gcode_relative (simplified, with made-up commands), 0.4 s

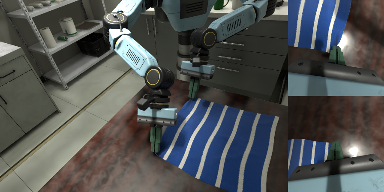R 695 -353 23, 58 -28 -76, -46 -89 -1, 1. L 503 -162 22, 31 -30 -90, -71 -71 -1, 2. Camera 1022 -373 493, -78 4 -63, 17 97 -15

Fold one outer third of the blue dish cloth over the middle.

T1 G91 G1 X-62.2 Y-39.0 Z8.8 A2.4 B4.5 C-7.1 S0.3
T2 G91 G1 X-58.2 Y-34.3 Z7.9 A-2.5 B-2.5 C-1.5 S0.7
